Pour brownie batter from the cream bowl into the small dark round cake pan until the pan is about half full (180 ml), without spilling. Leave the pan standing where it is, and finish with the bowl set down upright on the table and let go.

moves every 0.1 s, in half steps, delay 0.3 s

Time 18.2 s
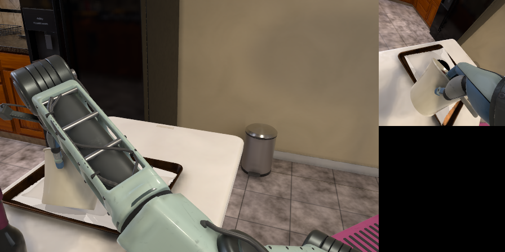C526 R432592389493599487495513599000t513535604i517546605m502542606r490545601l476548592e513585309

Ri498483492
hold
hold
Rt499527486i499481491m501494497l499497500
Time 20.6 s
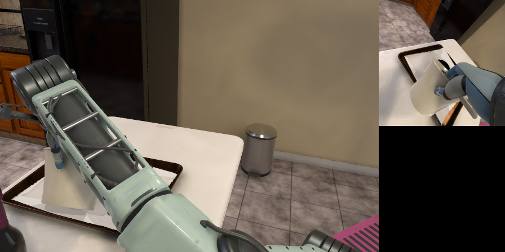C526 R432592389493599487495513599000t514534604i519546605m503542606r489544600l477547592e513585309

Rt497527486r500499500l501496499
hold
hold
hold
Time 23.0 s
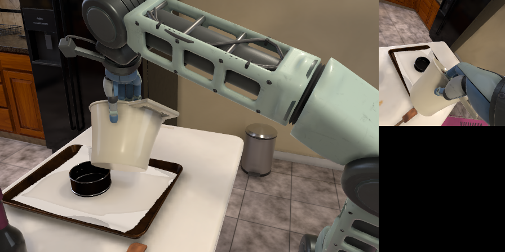C526 R464561385493599487488512599000t513534604i519546605m503542606r489544601l477546592e564546325

R494514527502490499500e530472601
R487518522503490500500i498482492l499496498e519480598
R483522517501490502500e509486586
R481524514500490500500e501492577
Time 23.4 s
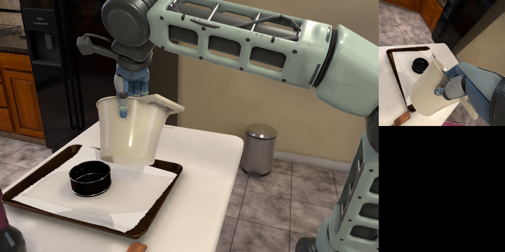C526 R466562392494599487481512598000t513534604i519546605m503542606r489544601l477546592e575537345

R477526510503488500500i500480490m501494497r501498500e493496568
R473528505503488500500
R470532500503488500500
R467538499501488502500
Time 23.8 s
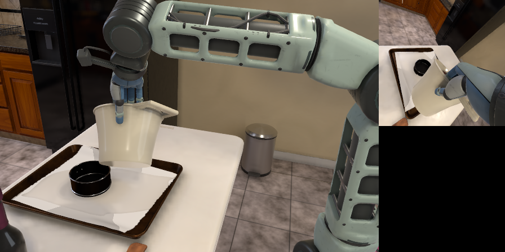C526 R462568396495599487474512596000t512535604i515547605m502542606r489544601l476544591e577534365

R465542494500486500500i498482491r500498499l501497499e473504548
R463540488500486500500e469506543
R464540484503488500500
R470536487503490500500
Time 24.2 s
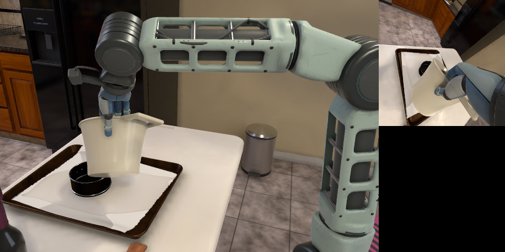C526 R455576397496599487465511593000t513534604i518546605m502541606r490543601l476545591e574534378

R476528484501490502500
R480522483501492502500
R487514488503494500500
R493506492
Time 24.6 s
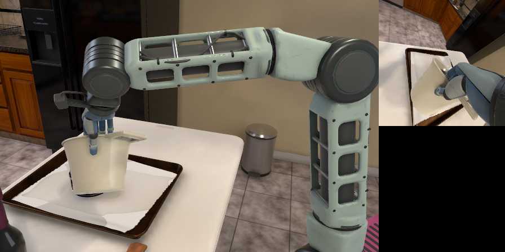C526 R447586394497599487457511590000t513534604i518546605m502541606r490543601l477546591e567535387

R500498497501498502500
hold
hold
hold
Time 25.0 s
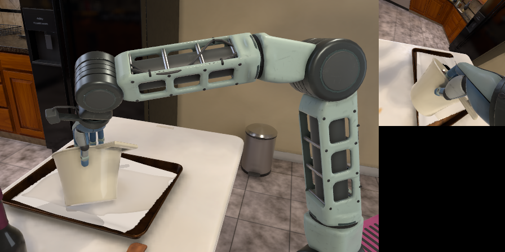C526 R443591391498599487453510587000t513534604i518546605m502541606r490543601l477546591e563537390

hold
hold
hold
hold
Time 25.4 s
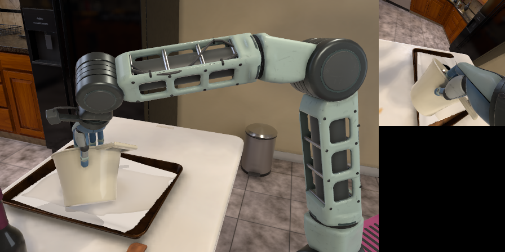C526 R443591391497599487452510587000t513534604i518546605m502541606r490543601l477546591e563536390

hold
hold
hold
hold
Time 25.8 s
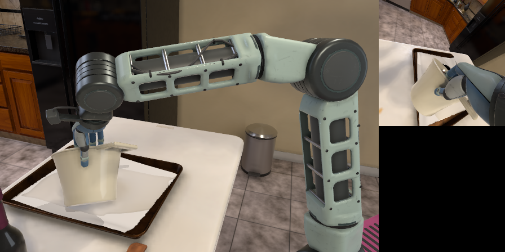C526 R443591391497599487452510587000t513534604i518546605m502541606r490543601l477546591e563536390

hold
hold
hold
hold
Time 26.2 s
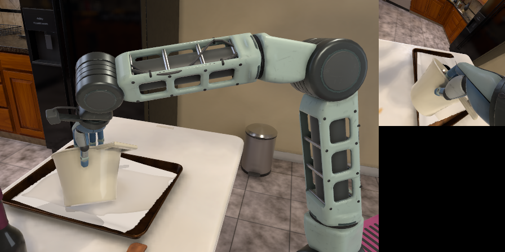C526 R443591391497599487452510587000t513534604i518546605m502541606r490543601l477546591e563536390

hold
hold
hold
hold
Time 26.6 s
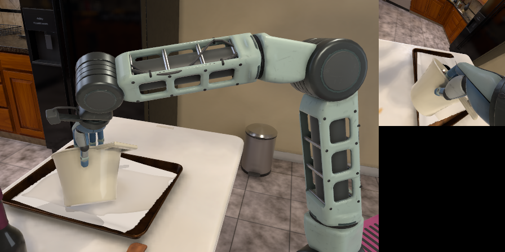C526 R443591391497599487452510587000t513534604i518546605m502541606r490543601l477546591e563536390

Rt498527486r500497498
hold
hold
hold
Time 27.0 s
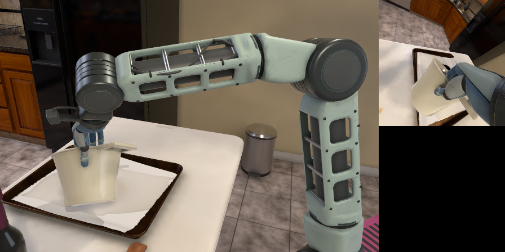C526 R443591391497599487452510587000t513534604i518546605m502541606r490543601l477546591e563536390

hold
hold
hold
hold
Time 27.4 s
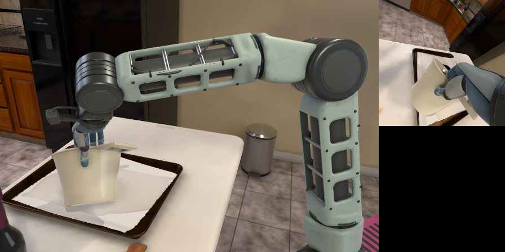C526 R443591391497599487452510587000t513534604i518546605m502541606r489543601l477546591e563536390

hold
hold
hold
hold
